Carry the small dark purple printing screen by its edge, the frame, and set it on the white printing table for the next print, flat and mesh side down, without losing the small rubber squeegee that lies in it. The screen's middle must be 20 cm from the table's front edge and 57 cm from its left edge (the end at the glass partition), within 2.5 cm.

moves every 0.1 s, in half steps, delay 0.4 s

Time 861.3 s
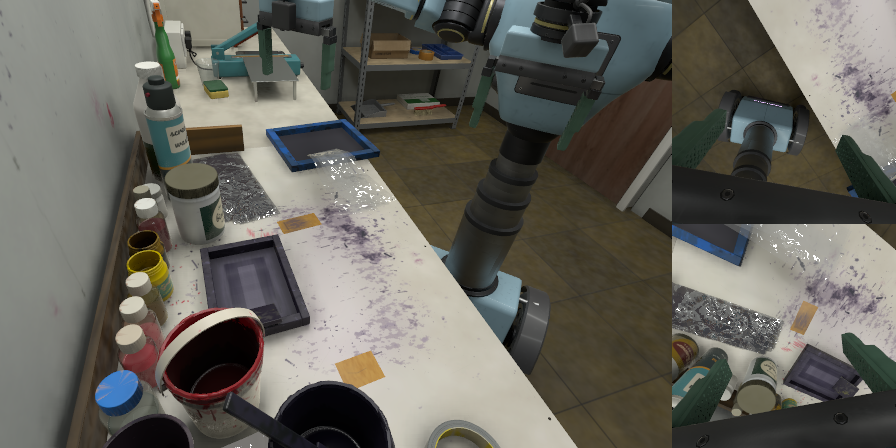C539 R487555416500600500589500455110e494514489 L571552373500600501411500545110e644508361

hold
R501506484500512500500
R500518457500530500489
R501528435500548500500
R501536427500560500481
R500538429500564500500
R500540433500566500489
R501542437498566500500e511498441
R502544441498568502489
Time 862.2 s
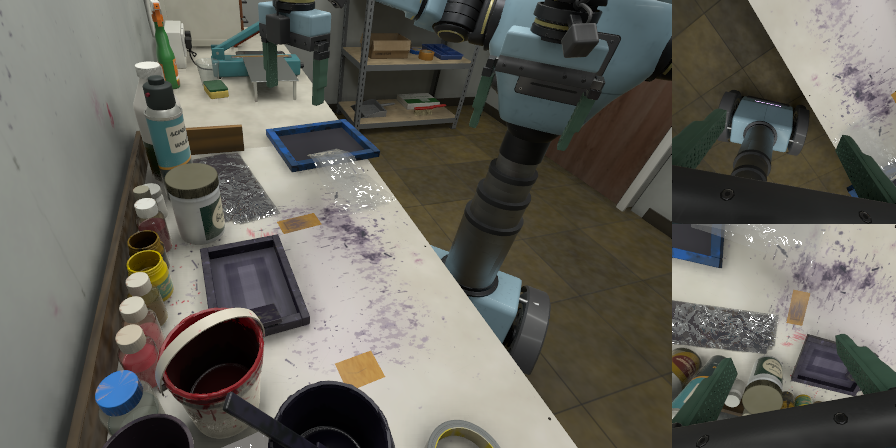C539 R488559406500600500574500433092e494513482 L571552373500600501411500545110e644508361

R502542445500568502500
R501546449500566500490
R501548451498566500500
R500550453498566500494
R500552455500566500500
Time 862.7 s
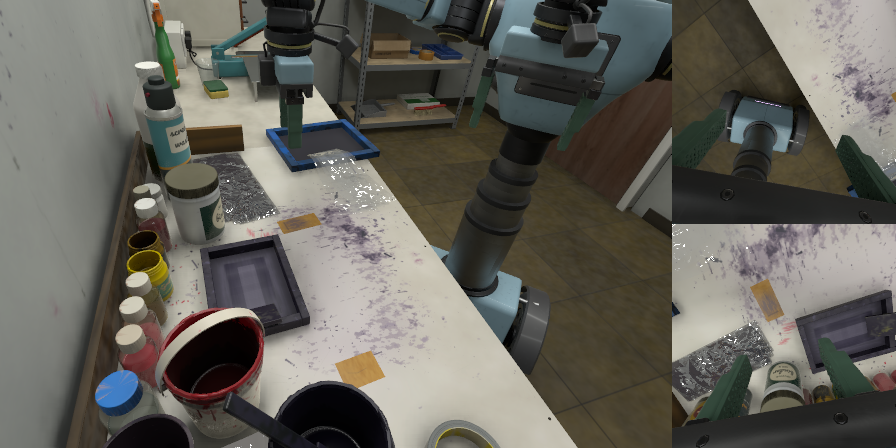C539 R488570389500600500521500402067e496513465 L571552373500600500411500545110e644508361

R500556455500566500497
R500560457500566500500
R501562460500568502500e523528451
R501566462500568502500e525532450
R501572462498566500500e527542450
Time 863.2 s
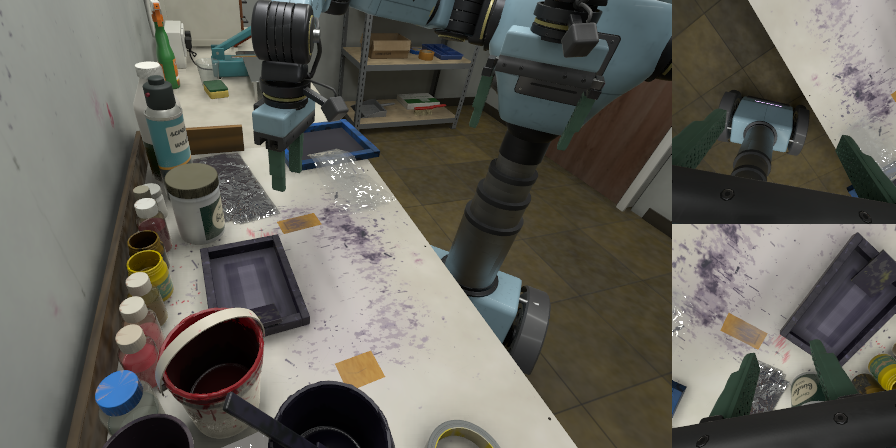C539 R488584377501600501461501408048e500518451 L571552373500600500411500545110e644508361

R500570465498558500500e528546454
R501560472500546502500e529538461
R501538482500528502500
R501516494500512500500
R498504500
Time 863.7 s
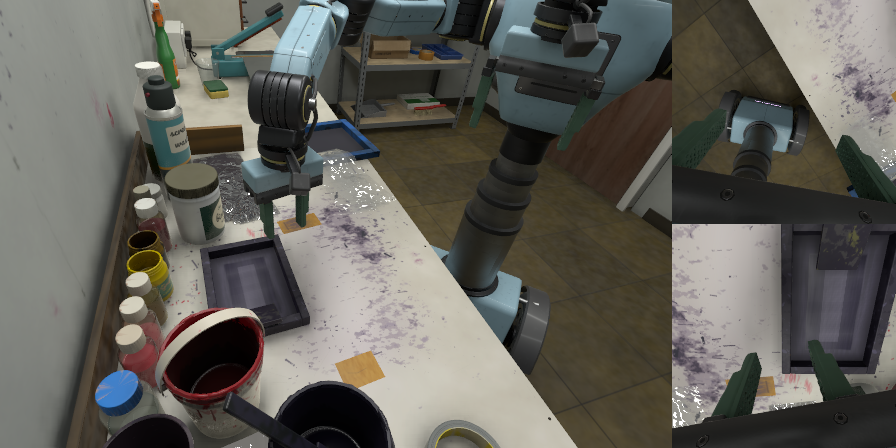C539 R488602366501600500415501448048e507527437 L571553373500600501411500545110e644508361

hold
hold
R502510502
R501526508498498500500
R499538508
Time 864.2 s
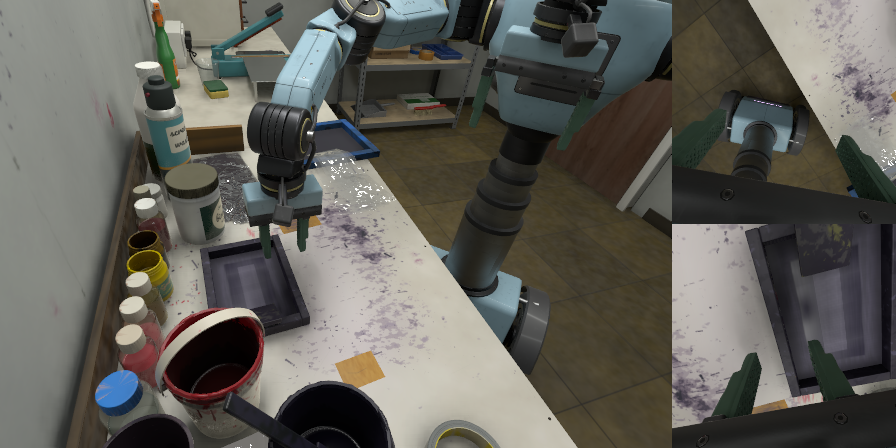C539 R488609363500600500407500464048e511533431 L571552373500600501411500545110e644508361

R497542504
R500540500
R500532500500498502500
R500524500
R500518500500500500500
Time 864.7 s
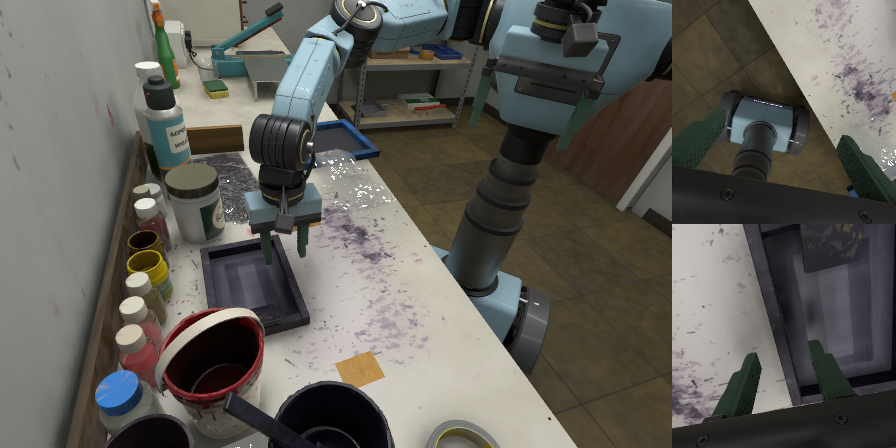C539 R488615364500600500407500463048e511536432 L571552373500600501411500545110e644508361

R500512500
hold
hold
R500498500500500500460
R500498500500500500460
